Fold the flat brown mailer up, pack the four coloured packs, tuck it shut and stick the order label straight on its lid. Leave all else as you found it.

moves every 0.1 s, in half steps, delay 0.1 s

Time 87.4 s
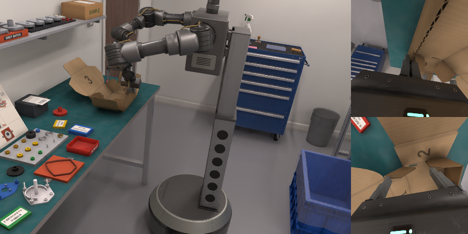C526 R427674720497600501599503484101e465579760 L455680698509582557401499517002e445597602

R554514490
R550520491
R537524495499500490500
R520524500497500489476
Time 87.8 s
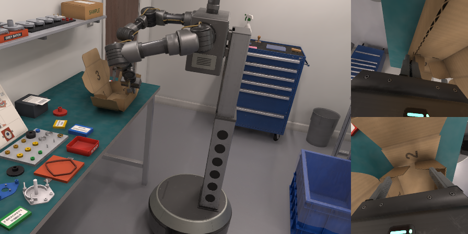C526 R437674718497600501599504484100e466579764 L455680698509582557401499517002e445598602

hold
hold
hold
hold
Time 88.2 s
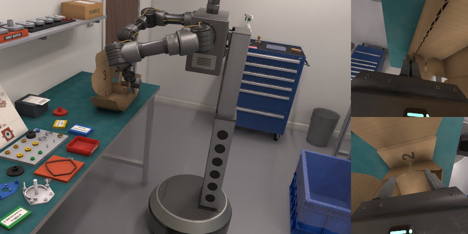C526 R438675717499600500599501484076e466580764 L455680698509582557401499517002e445598602

hold
hold
hold
L499510501497498497525
hold
